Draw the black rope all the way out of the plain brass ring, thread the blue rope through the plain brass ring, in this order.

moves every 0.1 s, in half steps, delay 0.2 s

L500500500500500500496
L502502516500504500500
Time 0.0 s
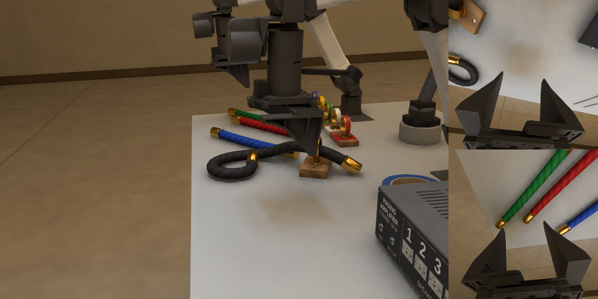C519 R511564583499600499513499401075 L531564436500600501514500401075

L504504544500512500494
L507506574500522500500
L509506602498530501495
L511512618498536501500
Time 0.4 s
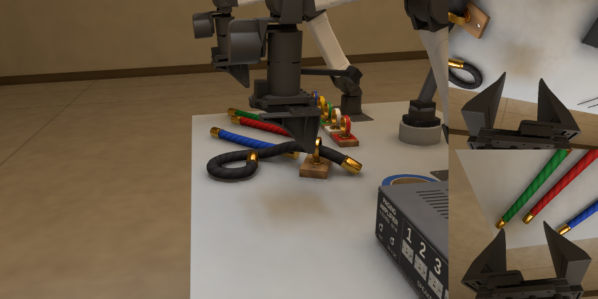C519 R511564583499600499513499401075 L532565441501600501508501400065

L512516626498536501496
L513522628500536500500
L514526625500536500500
L514526613498532501500
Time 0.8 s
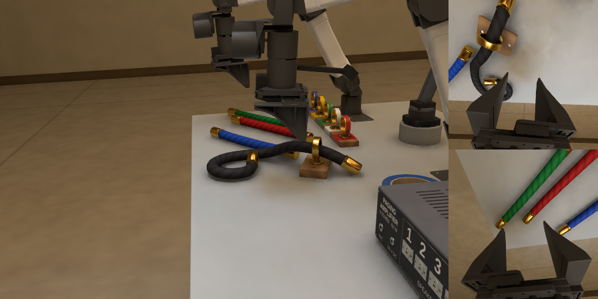C519 R511564583499600499513499401075 L534567462500600500485500401056

L511524594498526501500
L507516564500518500500
L504510533500510500497
hold
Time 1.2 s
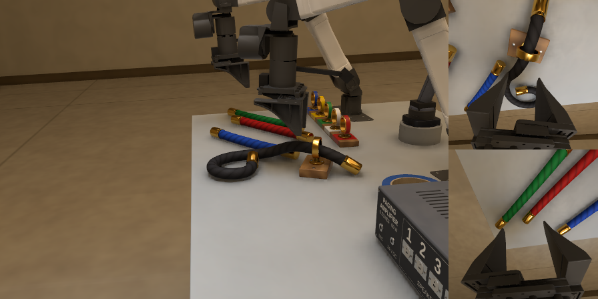C519 R511564583499600499513499401075 L536572482500600500466500406056

hold
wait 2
L494508502501506502500
L491516504501516504500
L489524504502526506500
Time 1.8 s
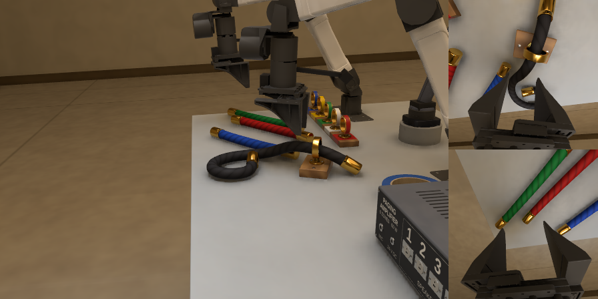C519 R511564583499600499513499401075 L537572484500600500463500407053

L487532505502534506500
L490536506502532506500
L491540505502528506500
L494546502502518506500
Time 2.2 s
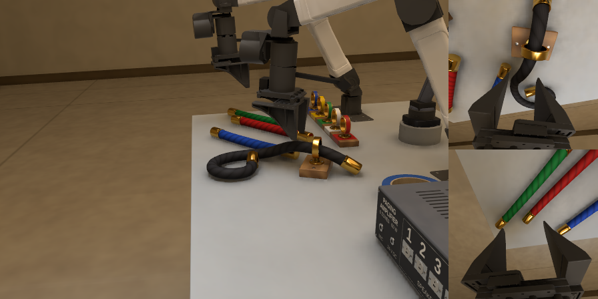C519 R511564583499600499513499401075 L535576485498600502450500413053

L496546501503510503460
L498532501503504501460
L499516503501502502462
L499508503
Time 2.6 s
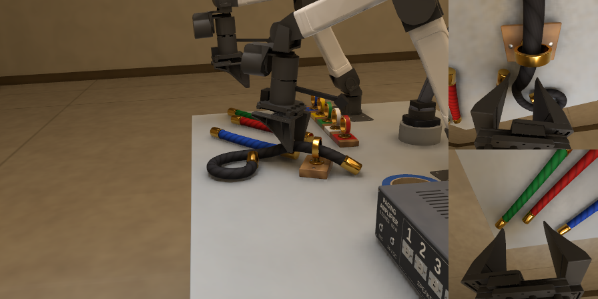C519 R511564583499600499513499401075 L534584486495600504440500420038

hold
hold
hold
hold
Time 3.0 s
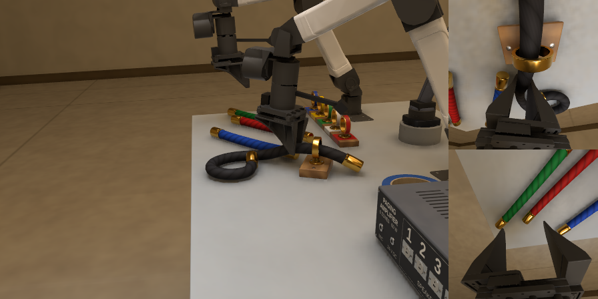C519 R511564583499600499513499401075 L534585486494600503439499421023

hold
hold
L482500505502488499500
L464494506503476501500
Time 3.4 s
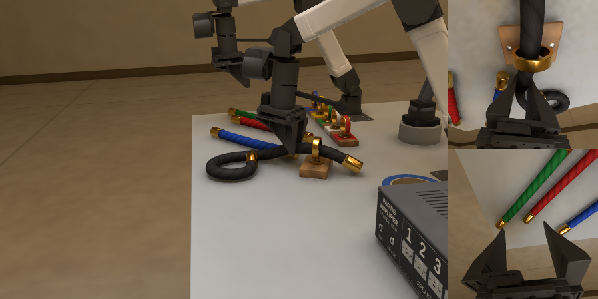C519 R511564583499600499513499401075 L534585486494600503439499421023

L443490513504466505500
L427488517505462507500
L420488520505468509500
L417486524504478511500
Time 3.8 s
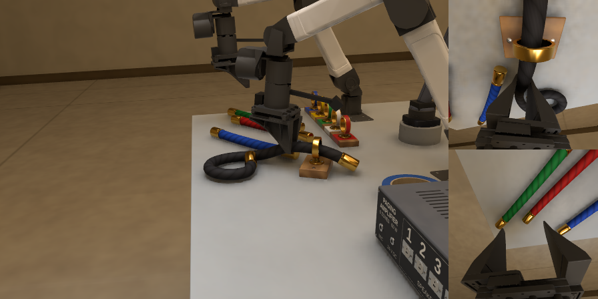C519 R511564583499600499513499401075 L530584486496600503448500414023

L416486528505486513500
L415486531506490515500
L422480521505492513500
L435470504503492514500
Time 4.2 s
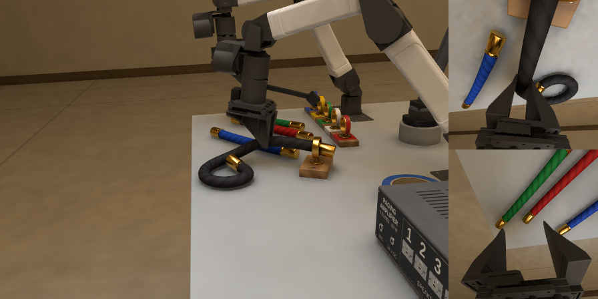C519 R511564583499600499513499401075 L516582490491599504462500408023

L454448471504492516500
L470430445506490517500
L480432437506492515500
L487444445502494512500
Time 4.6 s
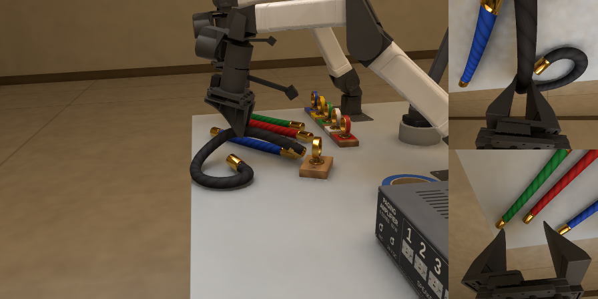C519 R511564583499600499513499401075 L504576491482598507465500406023

L493464466
L498480484
L500490494
hold
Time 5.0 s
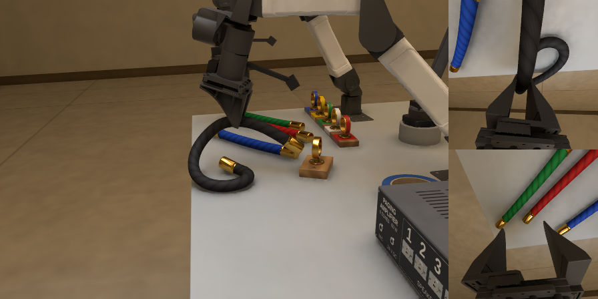C519 R511564583499600499513499401075 L501566482475596508470500405023

hold
L499492498
hold
hold
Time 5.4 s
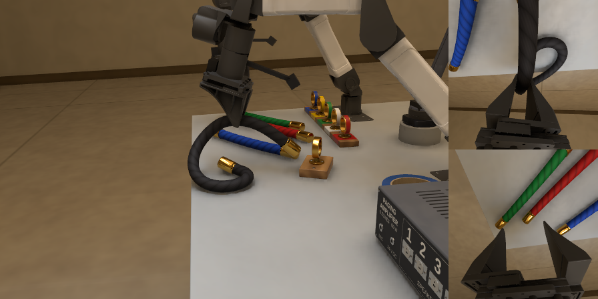C519 R511564583499600499513499401075 L501566481475596508470500405023

hold
hold
hold
hold
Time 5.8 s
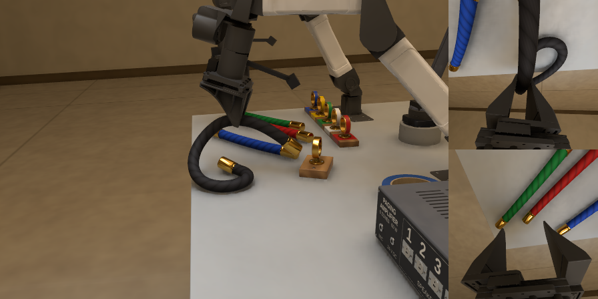C519 R511564583499600499513499401075 L501566481475596508470500405023

hold
hold
hold
hold
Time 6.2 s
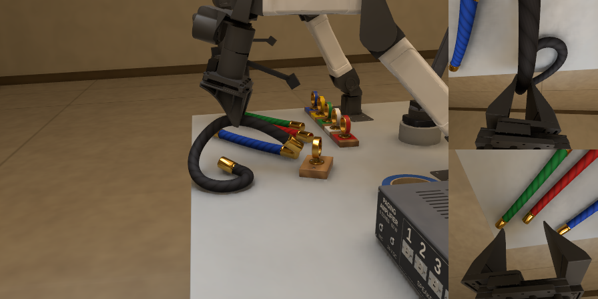C519 R511564583499600499513499401075 L501566481475596508470500405023

hold
hold
hold
hold
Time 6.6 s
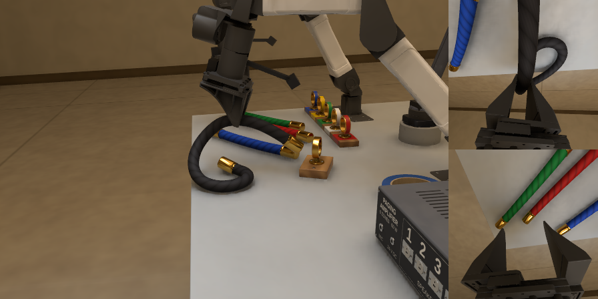C519 R511564583499600499513499401075 L501566481475596508470500405023

hold
hold
hold
hold
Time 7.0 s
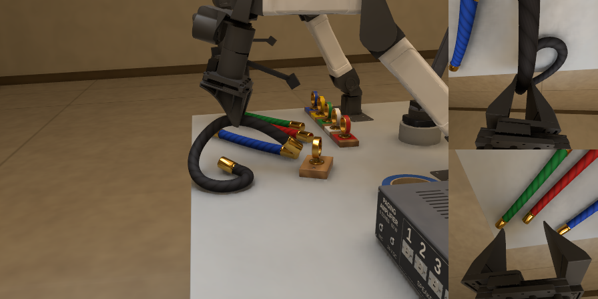C519 R511564583499600499513499401075 L501566481475596508470500405023

hold
hold
hold
hold
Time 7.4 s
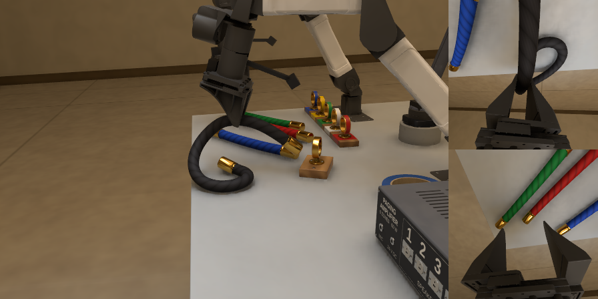C519 R511564583499600499513499401075 L501566481475596508470500405023

hold
L501494474500510500500
L505494447499520496500
L520498424495530491500
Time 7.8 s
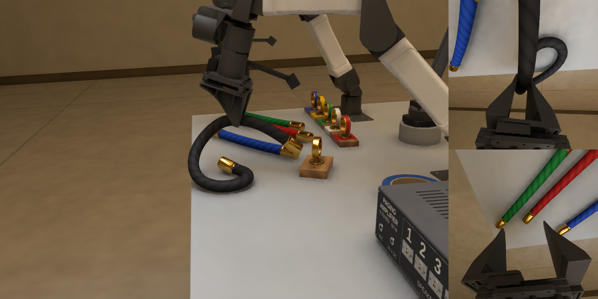C519 R511564583499600499513499401075 L501566481475596508470500405023

L540502414493534488500
L572508425492530484500
L598516443488522481500
L600534459489516483500
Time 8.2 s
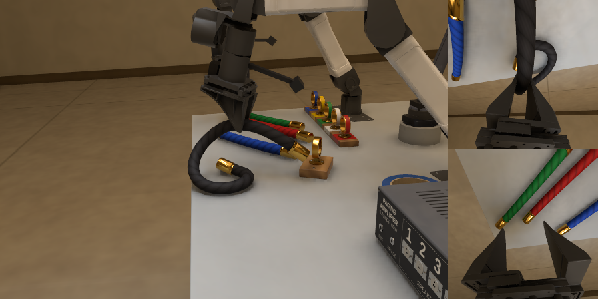C519 R511564583499600499513499401075 L504566469480598510456500410023

L585554469490512485500
L554578484
L528594489
L508590493
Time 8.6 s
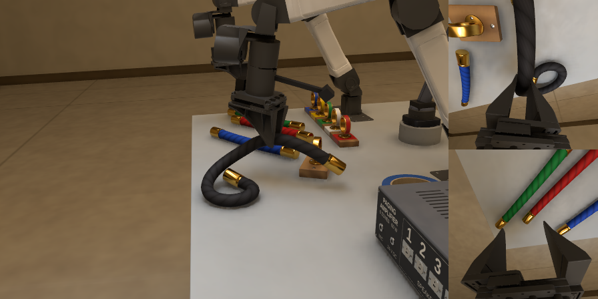C519 R511564583499600499513499401075 L520572461491599507445501416023

L502574495
L502548495
L500526496497500499525
L499514496
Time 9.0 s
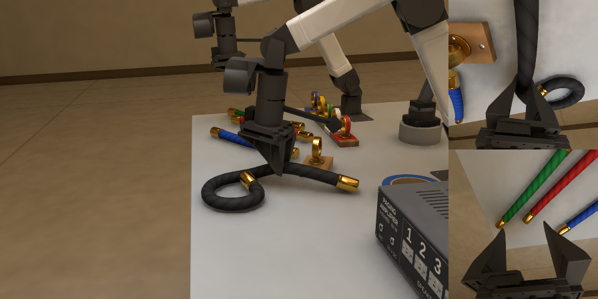C519 R511564583499600499513499401075 L523589461493600506444501417023

hold
hold
hold
hold
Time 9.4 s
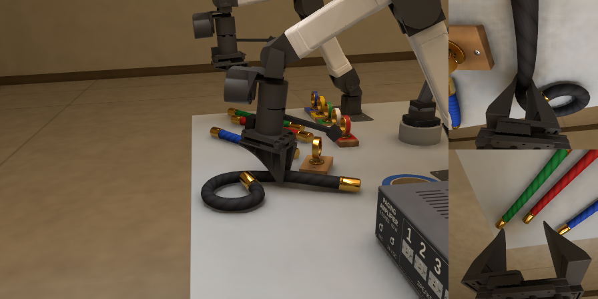C519 R511564583499600499513499401075 L524592460494600506444501417023

hold
hold
hold
hold
